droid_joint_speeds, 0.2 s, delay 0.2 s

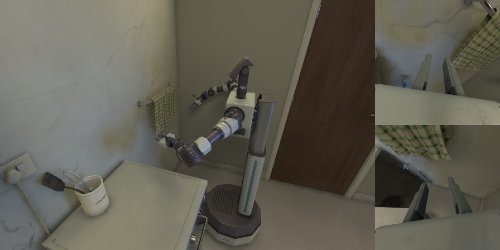R joints 100 80 -123 86 -15 30 -96, 574 -445 942, 64 54 -55, 55 -82 -17, 44. L joints 78 67 -122 123 43 -26 -105, 587 230 1006, 92 -38 -9, -36 -91 19, 27. Torso joints 699. Camera 15 1168 1683, 30 -83 -48, -94 -33 -1

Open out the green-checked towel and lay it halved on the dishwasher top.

[-0.86, -0.27, 0.06, -0.46, 1.42, -0.07, -0.20, 0.58, -0.66, -0.89, 0.11, -1.06, 0.66, 0.50, 0.33, 0.74, 0.008]
